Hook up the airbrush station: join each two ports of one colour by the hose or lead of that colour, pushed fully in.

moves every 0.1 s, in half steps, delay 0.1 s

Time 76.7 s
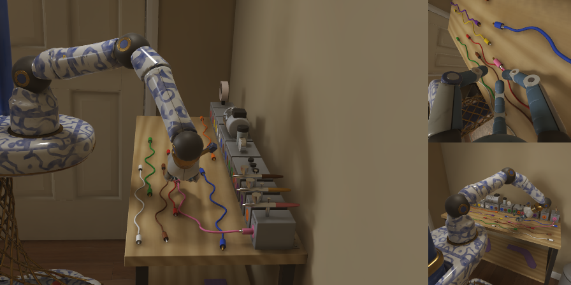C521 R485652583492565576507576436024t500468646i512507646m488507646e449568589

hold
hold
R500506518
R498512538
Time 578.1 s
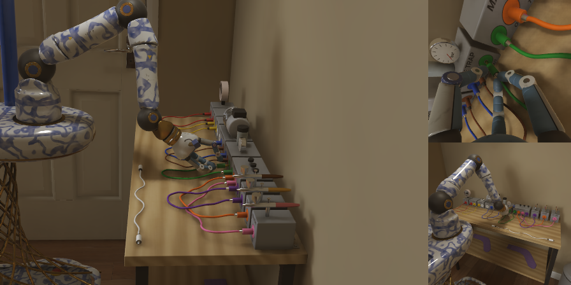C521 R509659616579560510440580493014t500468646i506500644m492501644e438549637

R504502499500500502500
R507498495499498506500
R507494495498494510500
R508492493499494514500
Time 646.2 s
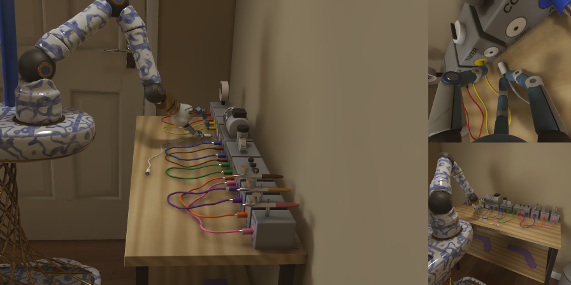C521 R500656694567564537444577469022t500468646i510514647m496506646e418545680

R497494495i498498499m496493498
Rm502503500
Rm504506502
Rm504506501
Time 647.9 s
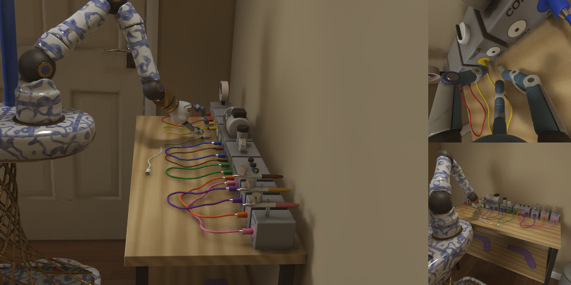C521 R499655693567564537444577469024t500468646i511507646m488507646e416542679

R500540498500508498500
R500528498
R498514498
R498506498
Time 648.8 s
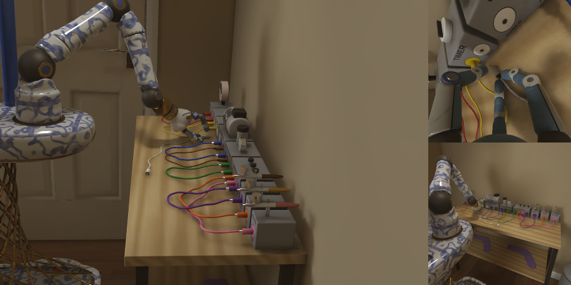C521 R499662694569564534443577472021t500468646i511505647m489505647e418549684

Ri484498496m515496496
Ri483498493m516497493
Ri484500491m514499492
Ri490504494m509504495
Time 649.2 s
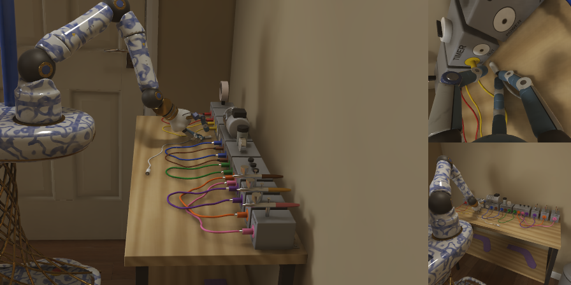C521 R499662694569564534443577472015t500468646i506502649m493502649e418550684

Ri494508496m505509496
Ri496510496m503511497
Ri496509496m504510496
Ri494505495m507506495
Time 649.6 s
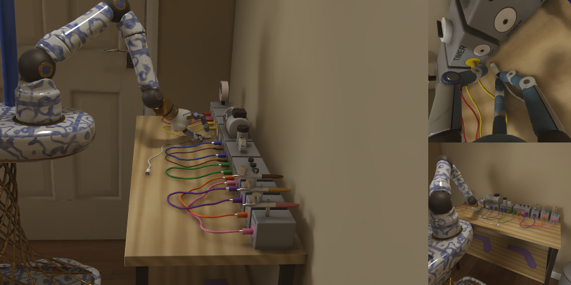C521 R500662694570563534443577472018t500468646i506506645m492506646e418550684

Ri493501496m509502495
Ri492497498m511498496
R497502495i491493499m512496498
R495486495i491492499m511496499
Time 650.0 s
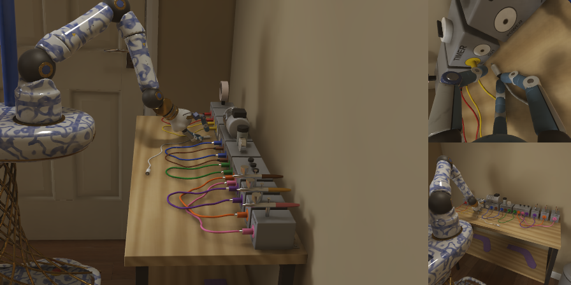C521 R499662694569564534443577472018t500468646i506506645m492506645e418549684

R495470495i492491499m511495499
R495462493i490491496m513495496
R495468493i489492494m514497493
R497482495i489497492m507501495
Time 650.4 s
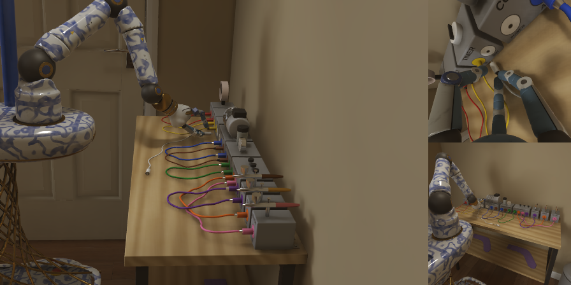C521 R499657693569564534443577472014t500468646i507501648m494500648e416545682

Ri493503495m503503497
Ri496509497m502507497
Ri496511497m502510497
Ri496509496m504508496
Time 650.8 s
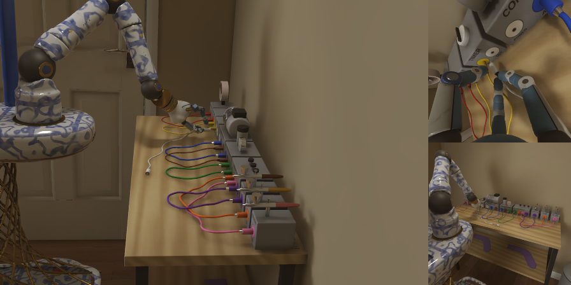C521 R498654693569564534443577472016t500468646i506503646m492503647e415543681

Ri495503495m508502494
Ri494495496m511494494
Ri493487497m511488495
Ri496484499m506486499
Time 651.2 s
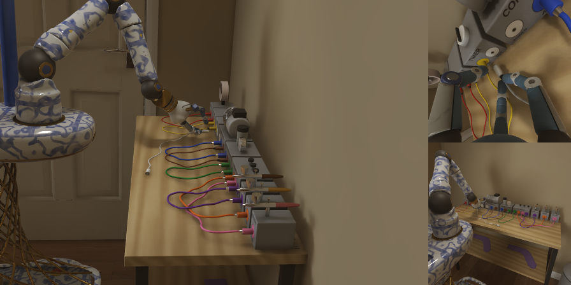C521 R498654693569564534443577472022t500468646i507510644m492510645e415543681

hold
hold
Ri496509500m504510499
Ri495516499m505517497
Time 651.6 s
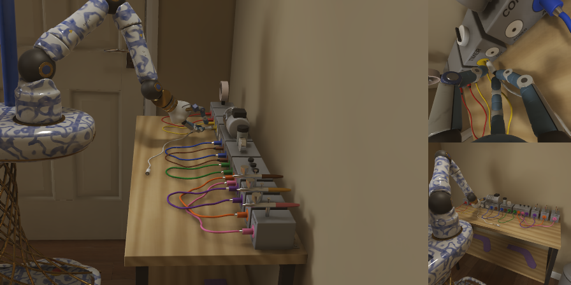C521 R498654693569564534443577472017t500468646i507496645m493496646e415543681

Ri494518498m504519498
Ri493512496m508513494
Ri493501496m512501494
Ri493486495m513494493
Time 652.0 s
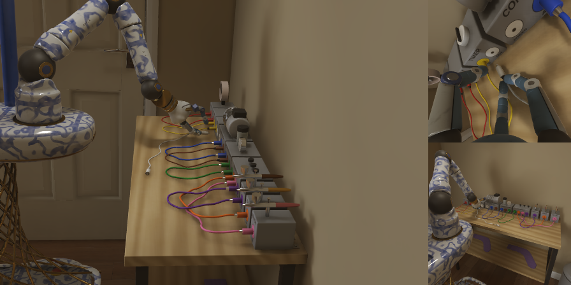C521 R498654693569564534443577472030t500468646i506516646m491516646e415543681

Ri493483495m513493494
R497500497500506498500i492487496m511498495
R492500500501518496500i492494497m511504496
R487502501501526494500m512506495
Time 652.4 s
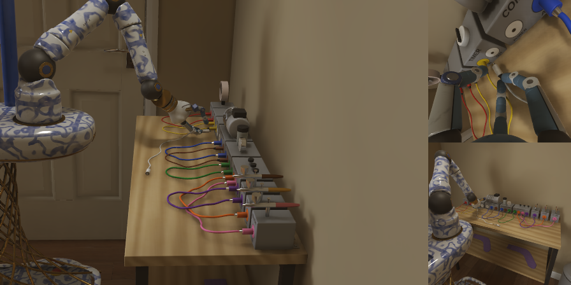C521 R498654693570563533443577473020t500468646i506508645m492509645e414543682

R487502501502528492500i492495496
R490502500502528490500e458532561
R490502500502526492500i491494495m513504494e457534558
R492500500501518494500
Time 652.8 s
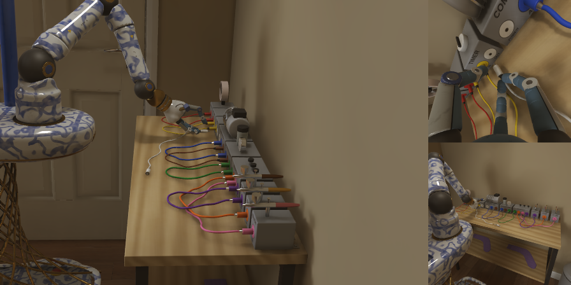C521 R496654694578559519442581486022t500468646i506510646m492510646e406546691

hold
hold
R499502494
hold
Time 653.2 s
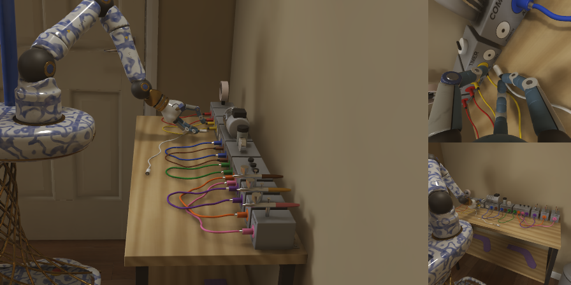C521 R495654694581557513443582491022t500468646i506510646m492510646e402547696

R501500496
R511500494500498502500
R522502492500494502500
R524502493500492502500
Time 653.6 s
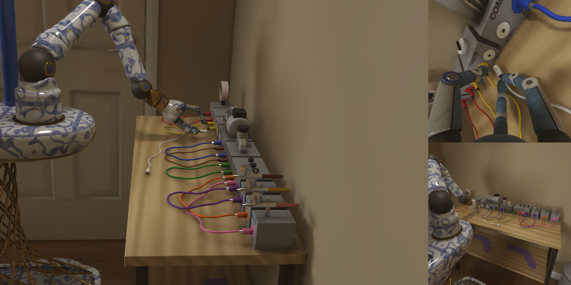C521 R496654694581558513443582490022t500468646i506510646m492510646e403547695

R518502494500492502500
R510500494
hold
hold
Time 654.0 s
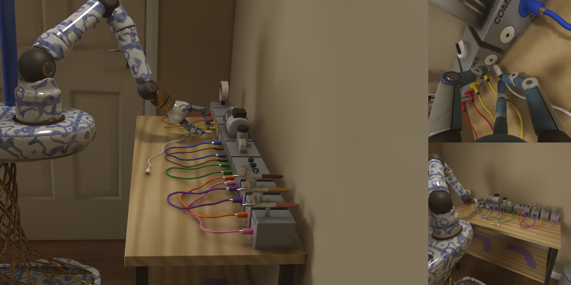C521 R500655694579559517442581487022t500468646i506510646m492510646e408547692

hold
R499500496
R501496494
R504492491
R506492491
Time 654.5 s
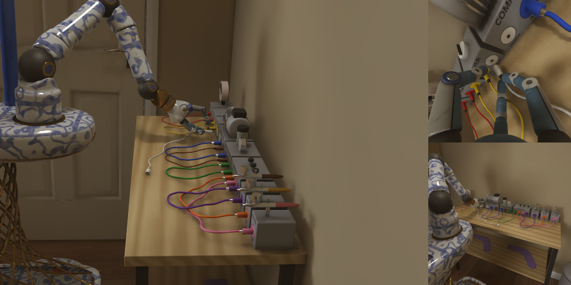C521 R501654693579559517442581487022t500468646i506510646m492510646e408547691

R508494493
R509500498
R506504499
hold
